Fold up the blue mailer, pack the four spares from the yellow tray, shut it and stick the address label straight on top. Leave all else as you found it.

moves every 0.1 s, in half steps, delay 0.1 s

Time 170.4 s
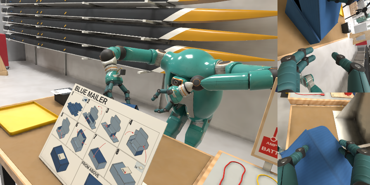C517 R484572445535578447430484430080t500451646i512548647m488547647e471529550 L531579473427562529466430563044t500530646i512467647m488470647e641525427

L509498498
hold
hold
hold
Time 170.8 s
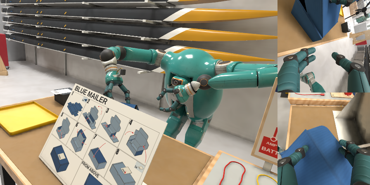C517 R483572445535578447430484430079t500451645i512548647m488547647e471529550 L536578472427562529466430563042t500530646i512471647m488470647e646523429

hold
Rt500501501
hold
B500498501
R501502498500502500500 B500497502
B500497503
B500497503
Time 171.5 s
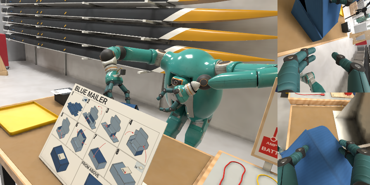C517 R483572445535578447430484431079t500451646i512548647m488547647e471529550 L535578472427562529466430563042t500530646i512471647m488470647e646523430

R502502499 L501502498 B500496503
R502502499500502500500 B500495503
B500495504
R500502500500502500500 B501494505
